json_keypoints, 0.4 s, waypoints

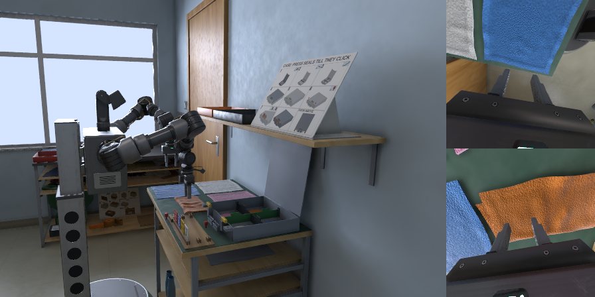R 460 -70 823, 0 -3 -100, -2 -100 3, 43. L 452 239 932, 0 0 -100, -100 5 0, 45. Base. Camera -53 -1699 1381, 40 90 -17, 91 -40 1
{"right": {"points": [460.1, -65.4, 943.4, 460.7, -38.0, 822.4, 459.2, -101.0, 824.6]}, "left": {"points": [451.7, 239.4, 1051.6, 419.3, 240.9, 931.6, 483.9, 237.6, 931.5]}, "base": [0.0, 0.0, 0.000]}

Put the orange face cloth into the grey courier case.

{"right": {"points": [462.5, -20.9, 937.2, 462.9, 0.5, 815.8, 460.2, -56.4, 819.1]}, "left": {"points": [451.3, 239.6, 1051.6, 418.8, 241.2, 931.6, 483.5, 237.8, 931.6]}, "base": [0.2, 0.0, 0.000]}
